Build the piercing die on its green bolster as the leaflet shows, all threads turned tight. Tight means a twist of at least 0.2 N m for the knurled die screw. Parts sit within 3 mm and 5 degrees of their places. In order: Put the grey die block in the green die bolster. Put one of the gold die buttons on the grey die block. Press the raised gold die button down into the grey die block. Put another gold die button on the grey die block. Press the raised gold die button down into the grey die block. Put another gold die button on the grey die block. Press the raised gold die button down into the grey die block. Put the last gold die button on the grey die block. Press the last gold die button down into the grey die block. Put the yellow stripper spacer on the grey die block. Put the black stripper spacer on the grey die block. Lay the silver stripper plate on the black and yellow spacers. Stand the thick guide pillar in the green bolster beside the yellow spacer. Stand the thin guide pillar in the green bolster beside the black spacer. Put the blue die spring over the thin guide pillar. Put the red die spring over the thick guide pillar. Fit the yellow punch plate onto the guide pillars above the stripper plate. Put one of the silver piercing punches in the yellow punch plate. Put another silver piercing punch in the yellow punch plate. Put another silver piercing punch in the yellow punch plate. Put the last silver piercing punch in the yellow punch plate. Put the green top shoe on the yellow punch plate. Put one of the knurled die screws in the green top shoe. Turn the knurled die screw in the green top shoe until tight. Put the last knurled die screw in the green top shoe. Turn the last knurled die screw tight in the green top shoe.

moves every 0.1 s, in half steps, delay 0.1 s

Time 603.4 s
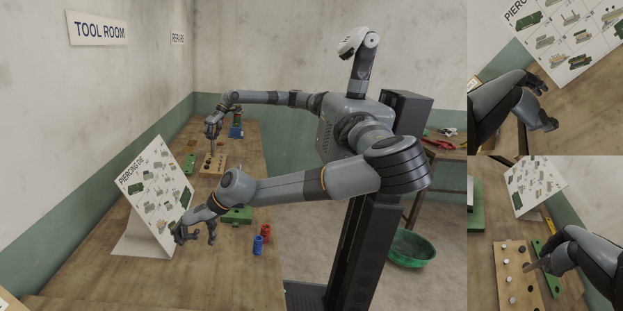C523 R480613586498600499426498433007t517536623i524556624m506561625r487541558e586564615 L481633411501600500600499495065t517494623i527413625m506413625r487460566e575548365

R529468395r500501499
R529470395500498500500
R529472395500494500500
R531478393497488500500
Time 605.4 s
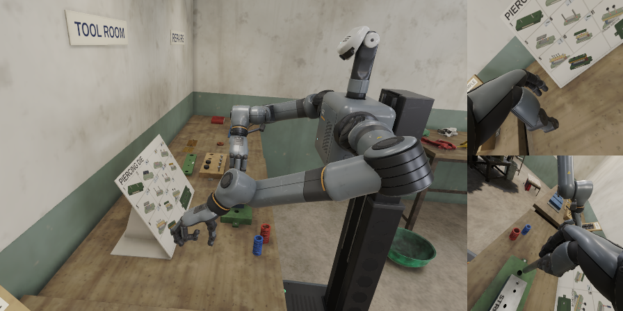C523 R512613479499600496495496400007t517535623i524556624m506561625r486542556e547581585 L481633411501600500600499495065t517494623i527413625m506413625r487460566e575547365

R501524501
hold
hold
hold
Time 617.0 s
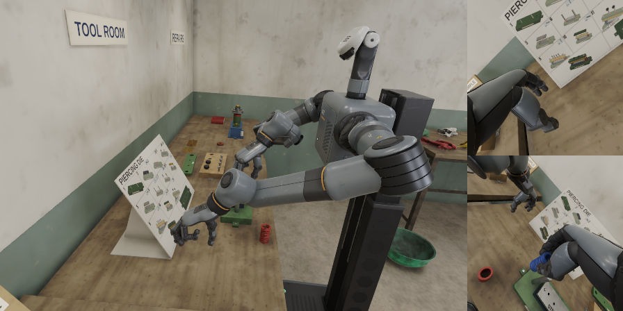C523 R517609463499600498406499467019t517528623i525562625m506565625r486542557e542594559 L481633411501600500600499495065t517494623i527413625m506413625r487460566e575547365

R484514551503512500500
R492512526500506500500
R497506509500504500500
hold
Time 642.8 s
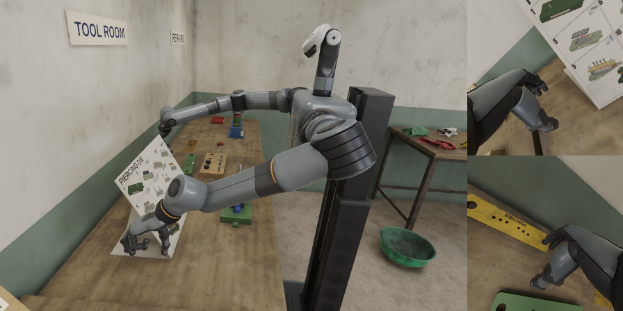C523 R418640573537593492409538519079t517499624i528594625m506594624r487540566e510566582 L451633398500600500600500495065t517494623i527413625m506413625r487460566e551542367

R494510503
hold
hold
hold
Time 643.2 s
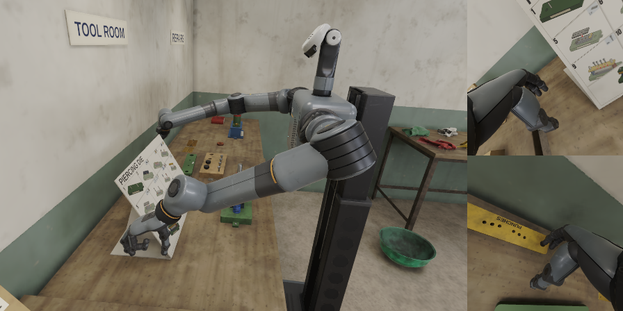C523 R416643573536592488412538527079t517499624i528594625m506594624r487540566e508568578 L451633398500600501600500495065t517494623i527413625m506413625r487460566e551542367

hold
Rt500498500i500502501m500493499
Rt500495500i501506501m500470490
Rt500491499i501509500m500457472
Rt500490498i501508498m500460457
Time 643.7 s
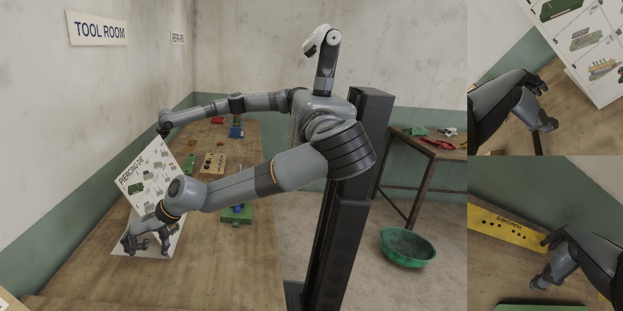C523 R416643573536592488412538527077t517497624i528597625m506584622r487540566e508568578 L451633398500600501600500495065t517494623i527413625m506413625r487460566e551542367

Rm500478465
hold
Rm500498493
Rm500499495
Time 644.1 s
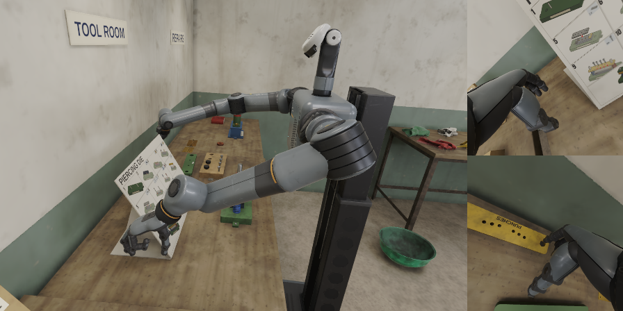C523 R416643573536592488412538527069t517488622i529601625m506544580r487540566e508568578 L451633398500600501600500495065t517494623i527413625m506413625r487460566e551542367

Rt500507502i500501500
R500502503t500511502i499495500
R499508504i499494500m500500499
R500510503i499496500
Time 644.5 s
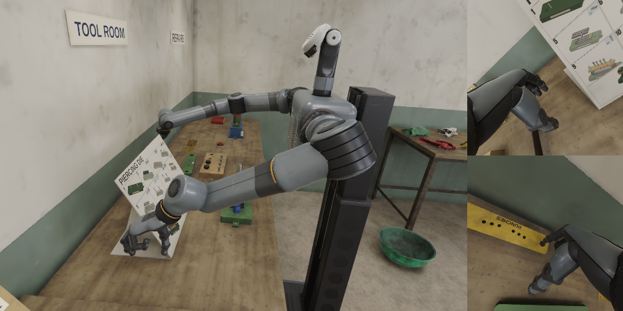C523 R416643574536592488412538527063t517493623i528600625m506544575r487540566e508568578 L451633398500600501600500495065t517494623i527413625m506413625r487460566e551542367

R501512501t500502500i500497500
R500512500t500503501i500496501
R500512500t500500499i500499500
R500510500t500503500i500498500
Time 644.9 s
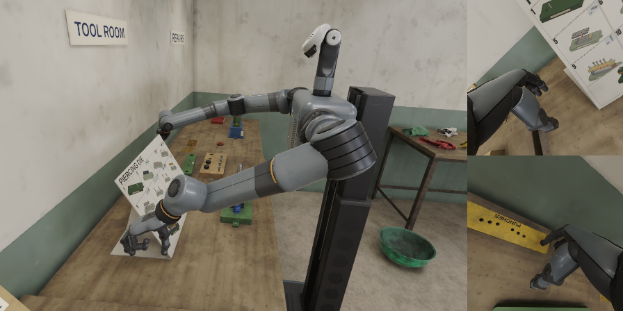C523 R416646574536592488412538527054t517499624i528594626m506544575r487540566e508569576 L451633398500600501600500495065t517494623i527413625m506413625r487460566e551542367

R500510500t500510501i499491501m500500497r500500498
R500510500t500499500i500500499m500501500r500500501
R500512500m500500501r500500501
R500512500
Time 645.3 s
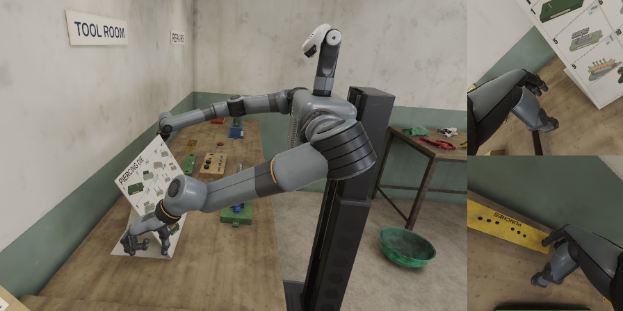C523 R416648574536592488412538527045t517505625i527588626m506544573r487540565e508571575 L451633398500600501600500495065t517494623i527413625m506413625r487460566e551542367

R500510500i500502500
R501506501
R500504500
hold
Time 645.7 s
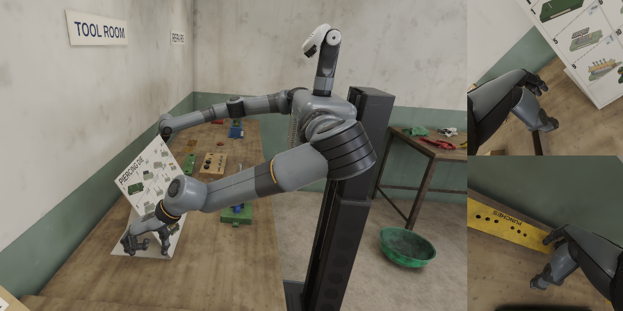C523 R416650574536592488412538527053t517499624i528593625m506544575r487540567e508572574 L451633398500600501600500495065t517494623i527413625m506413625r487460566e551542367

hold
hold
hold
R507498504
R516500510
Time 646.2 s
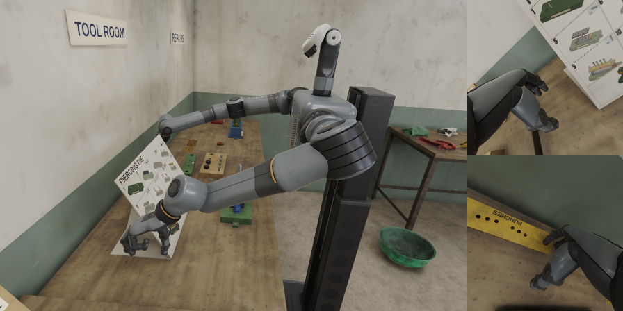C523 R416650574536592488412538527053t517499624i528593625m506544575r487540567e507572573 L451633398500600501600500495065t517494623i527413625m506413625r487460566e551542367

R531500516e522482558
R546502522
R556502529
R556500532500502497500i499495501
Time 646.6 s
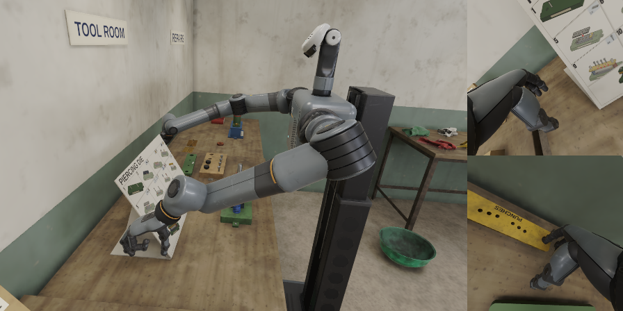C523 R421650576536593488411538527055t517499624i528597625m506544575r487540567e512569584 L451633398500600501600500495065t517494623i527413625m506413625r487460566e551542367

R549500530i499494501 L500498503
R537502525i499493501
R520502517
R510502510i499494500
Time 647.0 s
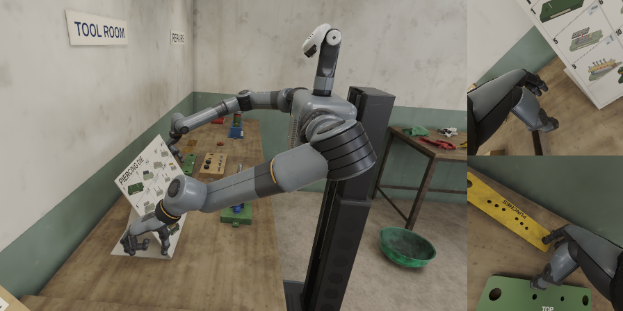C523 R430650581536593488411538527054t517499624i528595625m506544575r487540567e519566595 L451633398500600501600500495065t517494623i527413625m506413625r487460566e551543367

R504500504 L503500500
hold
hold
hold
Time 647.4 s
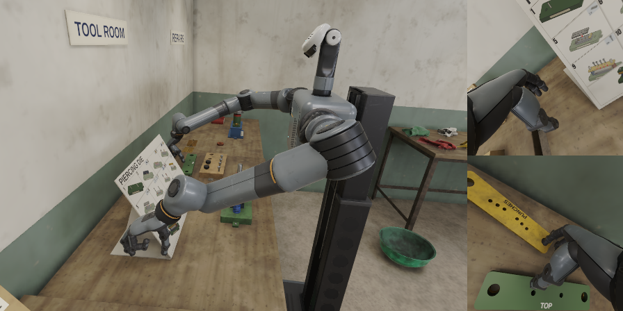C523 R431650582536592488412538527052t517499624i528591625m506544575r487540567e520566596 L451633399500600501600500495065t517494623i527413625m506413625r487460566e551542367

hold
R501490501i500499501
R500476500501500501500 L500498500
R491464492503500506500
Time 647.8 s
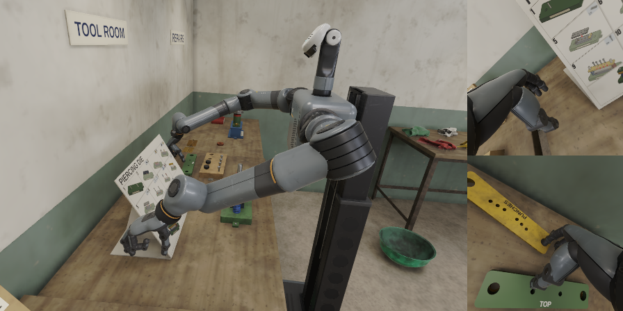C523 R431649582537592488412539528052t517499624i528590625m506544575r487540567e520566596 L451633399500600501600500495065t517494623i527413625m506413625r487460566e551542367

R481460479503500508500i500502500
R465474461506502517500i500503499
R450494446508502527500e483502483
R439512433510500532500e477514472
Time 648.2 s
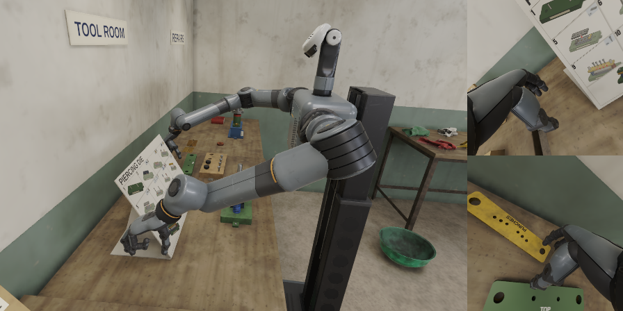C523 R425642577527596491409529530052t517499624i528592625m506544575r487540567e520563596 L451632399500600501600500495065t517494623i527413625m506413625r487460566e550542367

R437516430512500534500e474524464
R438520432512502534500
R445522439509502531500
R461522457506500523500
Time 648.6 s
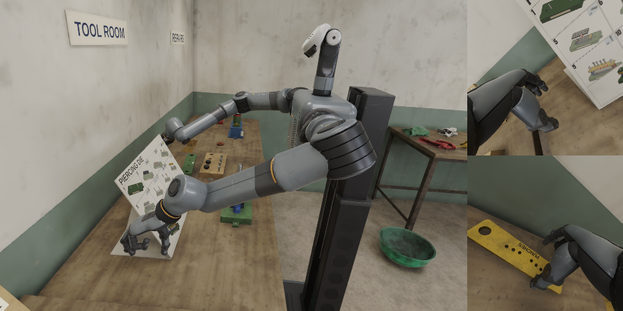C523 R412646562504600499405504532053t517499624i528593625m506544575r487540567e515568589 L451632398500600500600500495065t517494623i527413625m506413625r487460566e551542367

R477520475504500515500
R490512490
hold
hold
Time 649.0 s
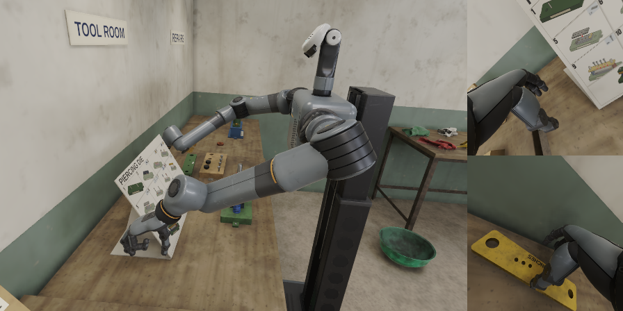C523 R407649557495600501405495532053t517499624i528593625m506544575r487540567e512573583 L451633398500600501600500495065t517494623i527413625m506413625r487460566e551542367

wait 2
Rt500499500i500502501m500500504
Rt500495500i500504501m500504520
Rt500491499i501510499m500525541
Rt500490498i501510498m500549543
